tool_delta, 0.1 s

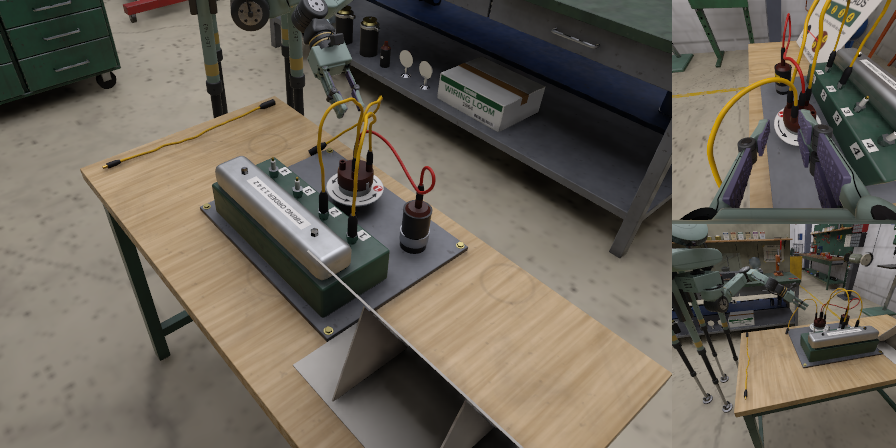R 36 660 1134, 38 55 -74, -89 -1 -46, 36. Base. Camera 864, 1 67 74, 100 -1 0

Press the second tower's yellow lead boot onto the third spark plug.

R489501481516479487500 B500500500
